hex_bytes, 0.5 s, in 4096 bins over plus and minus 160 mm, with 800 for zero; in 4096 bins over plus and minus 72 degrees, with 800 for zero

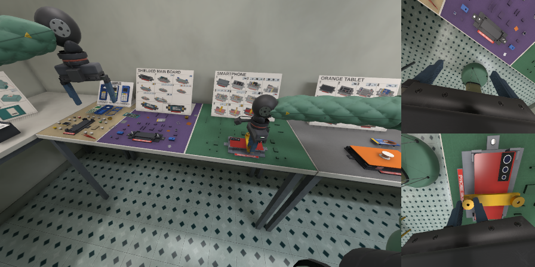R 237 435 453, 0 100 0, -1 0 100, 25. L -386 207 465, 0 100 0, 98 0 17, 110. Base. Camera 485, 0 61 79, 100 0 0

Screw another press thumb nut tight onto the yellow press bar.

8017FF80E800800800A27800800800800800800000800800800
